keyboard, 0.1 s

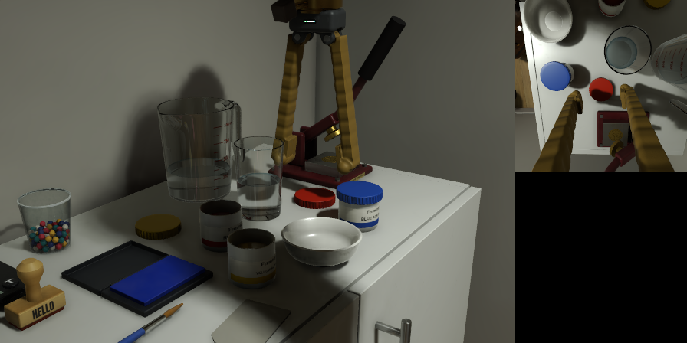R 85 278 873, 0 100 -1, -88 1 48, 80. Camera 353, 0 33 94, 100 1 0

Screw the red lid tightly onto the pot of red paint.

> f1
